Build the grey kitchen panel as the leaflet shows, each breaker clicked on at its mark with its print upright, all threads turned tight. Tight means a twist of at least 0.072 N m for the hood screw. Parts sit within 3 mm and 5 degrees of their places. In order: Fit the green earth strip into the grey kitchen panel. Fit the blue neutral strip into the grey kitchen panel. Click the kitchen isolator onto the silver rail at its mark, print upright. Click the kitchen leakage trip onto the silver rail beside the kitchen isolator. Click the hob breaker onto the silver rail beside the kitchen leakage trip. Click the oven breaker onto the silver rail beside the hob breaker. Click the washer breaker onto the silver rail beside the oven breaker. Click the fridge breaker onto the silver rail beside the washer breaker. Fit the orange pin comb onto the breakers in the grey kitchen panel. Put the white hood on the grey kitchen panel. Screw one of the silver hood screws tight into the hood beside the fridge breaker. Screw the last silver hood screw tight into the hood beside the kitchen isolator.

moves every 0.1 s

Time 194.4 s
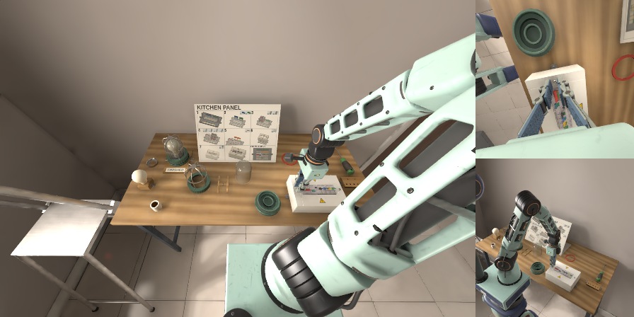C551 R564648332500600500495500600015e564508279 E500550

R500508500500489500500
hold
R500502500500500500485
R500501500
hold
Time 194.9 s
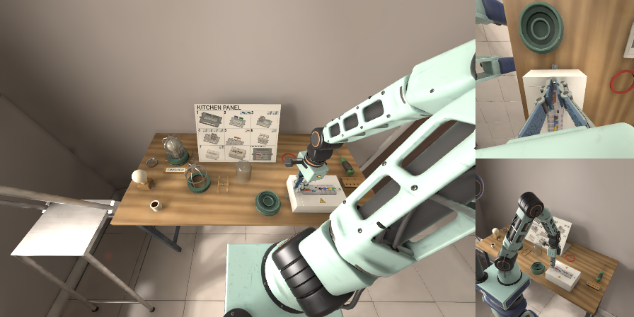C551 R564650332499600500475500597009e566509280 E500550

hold
hold
hold
hold
hold
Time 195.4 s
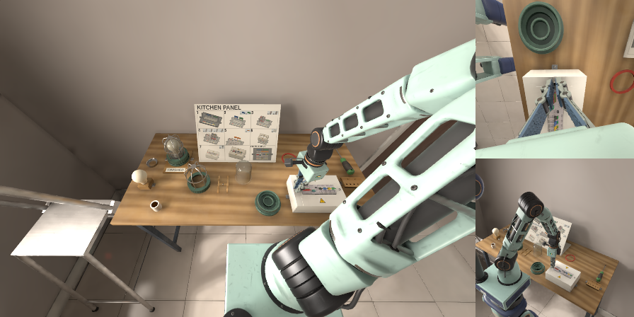C551 R564650332499600500476500597007e566509280 E500550

R500500499500523500500
R500500500500547500500
R500500500500555500500
R500500500500554500500
R500500500500554500500
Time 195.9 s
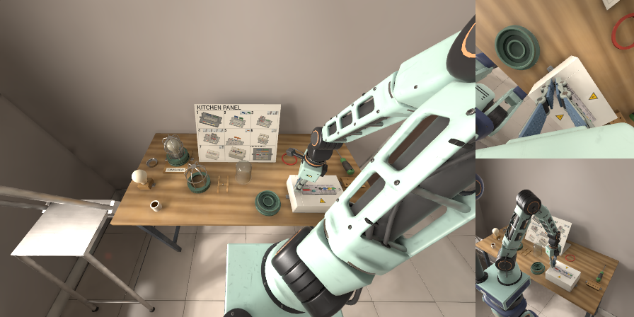C551 R564650332499600500549500587007e560508282 E500550

R500500499500555500500
R500500499500555500500
R500500499500555500500
R500500500500555500500
R499500500500554500500
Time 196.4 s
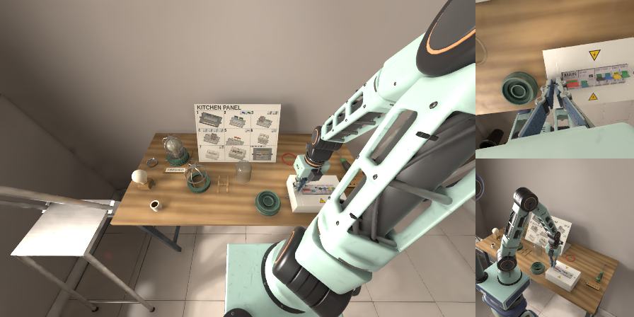C551 R565650332499600500600501502007e554507285 E500550

R499500500500555500500
R499500499500555500500
R499500499500555500500e494500502
R499500499500555500500
R499500499500555500500
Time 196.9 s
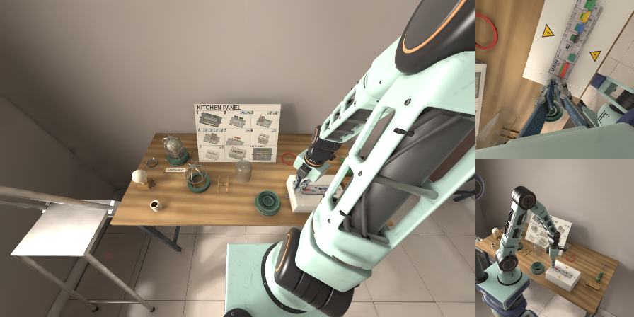C551 R564650332500600500553500415007e549506286 E500550

R499500499500555500500
R499500499500554500500
R499500499500550500510
R499500499500531500505
R499500499500512500500
